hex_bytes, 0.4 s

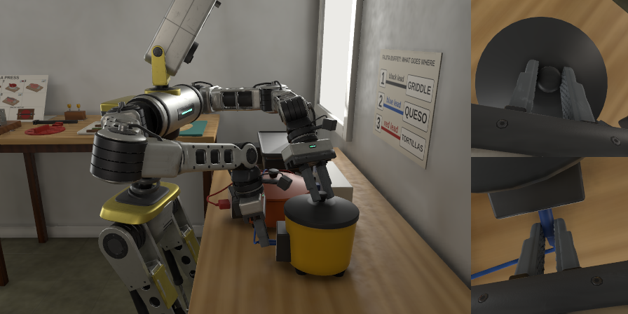R 63 447 810, 26 96 -3, -9 0 -100, 12. L 190 330 796, 25 80 -54, -90 0 -43, 26. Base. Camera 504, 0 29 96, 100 1 0

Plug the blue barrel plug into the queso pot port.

7B57FB7DF7FC7CB813FEC80A7F17F7800800800FFF803802802
